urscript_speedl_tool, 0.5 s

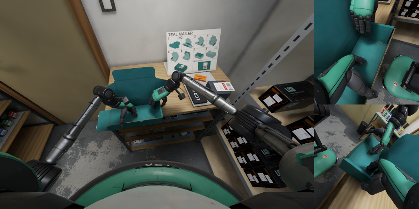R 13 545 383, 2 100 1, -98 2 -22, 31, tips 15 29 124, 21 75 125, 4 75 125, -13 70 121, -27 70 109. L -156 545 286, 2 88 -47, -47 -41 -78, 96, tips 16 9 123, 21 -105 124, 4 -106 125, -12 -107 121, -28 -104 102. Base. Head 0 53. Camera 1409, 0 81 59, 100 0 0

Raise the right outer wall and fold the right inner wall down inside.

speedl(in_tool([0.001, -0.008, 0.007, 0.03, 0.01, -0.04]), a=5) # right
rq_move(195) # right
set_thumb([0.000, 0.000, 0.000]) # right
set_index([0.000, 0.000, 0.000]) # right
set_middle([0.000, 0.000, 0.000]) # right
set_ring([0.000, 0.002, 0.000]) # right
set_little([0.000, 0.000, 0.000]) # right
speedl(in_tool([0.000, 0.000, 0.000, 0.00, 0.00, 0.00]), a=5) # left
rq_move(0) # left
set_thumb([0.000, 0.000, 0.000]) # left
set_index([0.000, 0.000, 0.000]) # left
set_middle([0.000, 0.000, 0.000]) # left
set_ring([0.000, 0.000, 0.000]) # left
set_little([0.000, 0.000, 0.000]) # left
set_base([0.000, 0.000, 0.000])
set_head([0.00, 0.00])
